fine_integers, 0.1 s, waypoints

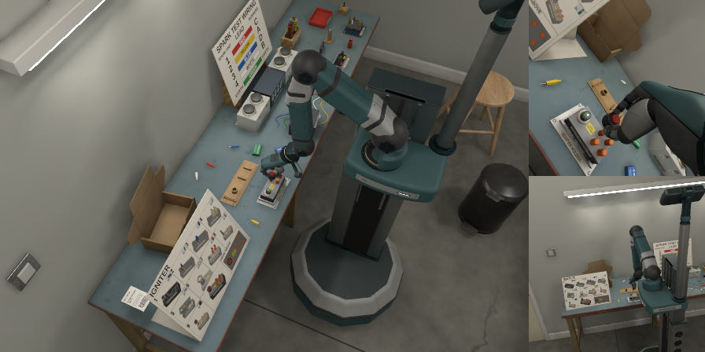R 119 -372 134, -10 -3 -99, 27 -96 0, 13, tips 15 27 124, 15 65 125, 6 44 63. Base. Camera 1077 29 1614, -52 -24 -82, -41 91 0
11867,-37177,13400,30947,4209,-1676,1289,1499,2672,12380,1527,6484,12491,633,4438,6275,0,0,0

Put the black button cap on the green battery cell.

11724,-37134,13402,30970,4040,-1663,0,1624,3633,12140,1657,5614,12264,633,4440,6266,1961,0,0
